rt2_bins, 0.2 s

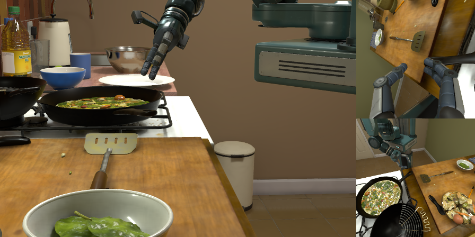R 312 315 1078, -26 74 -62, 74 -26 -62, 31, tips 0 -23 122, 10 23 123, -10 22 123. Camera -444 1058 1212, 66 -72 -22, -73 -68 1

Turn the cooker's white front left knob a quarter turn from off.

0 148 90 125 115 161 85 179 128 128 128 128 128 128 128 128 128
